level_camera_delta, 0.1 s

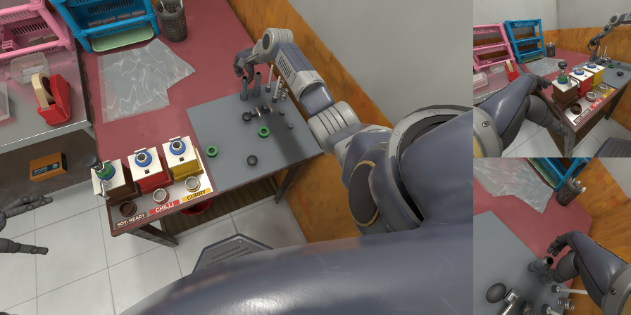R 30 637 640, 0 100 -1, -60 0 80, 31, tips 15 24 124, 24 70 125, 7 70 125, -9 40 66, -21 39 60. L -463 571 94, 55 79 26, 8 26 -96, 96, tips 15 12 123, 21 -106 124, 4 -106 125, -13 -107 122, -28 -104 102. Base. Head -22 64. Camera 763, 0 90 44, 100 0 0

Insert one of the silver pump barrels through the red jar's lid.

R500502500500500500493t500504500i500496500m500496500r500500500l500500500 L500500500 B500500500
